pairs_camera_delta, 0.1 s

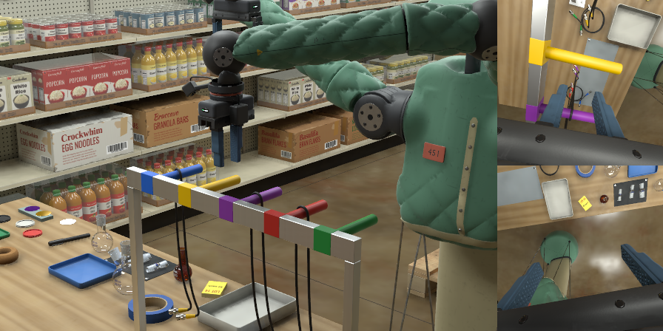R -27 -280 2003, 1 96 29, -77 -18 61, 110. L -42 -15 1643, 1 96 29, 69 -22 69, 36. Camera 1752, 0 -96 -29

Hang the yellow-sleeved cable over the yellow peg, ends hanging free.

R: position x=+0 y=+0 z=-1 rotation rx=+0.0 ry=+0.0 rz=+0.1 | L: position x=-36 y=-11 z=+32 rotation rx=+0.0 ry=+0.0 rz=+0.2
